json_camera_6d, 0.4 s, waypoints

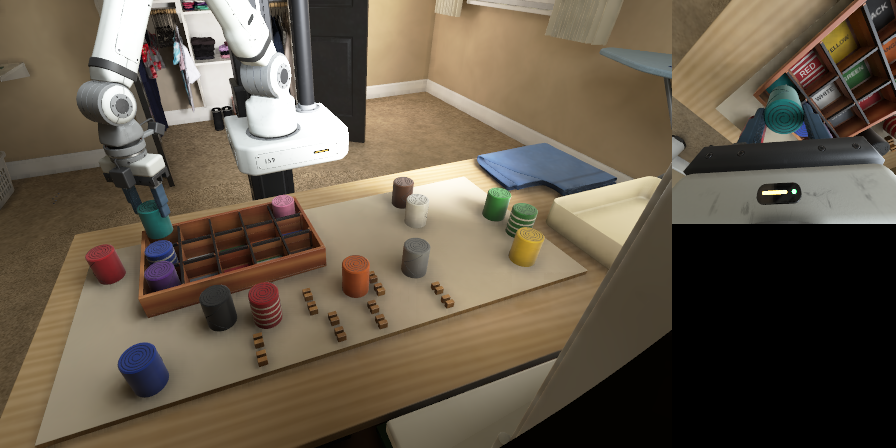R -391 -32 763, 3 80 60, 97 11 -20, 53. Base. Camera 559, -2 -80 -59
{"arm": {"position": [-0.391, -0.032, 0.763], "rotation": [0.225, -0.591, 0.774, 0.974, 0.109, -0.200], "gripper": 0.053}, "base": [0.000, 0.000, 0.000]}

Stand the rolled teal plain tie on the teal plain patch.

{"arm": {"position": [-0.391, 0.016, 0.796], "rotation": [0.225, -0.588, 0.777, 0.974, 0.113, -0.197], "gripper": 0.043}, "base": [0.000, 0.000, 0.000]}
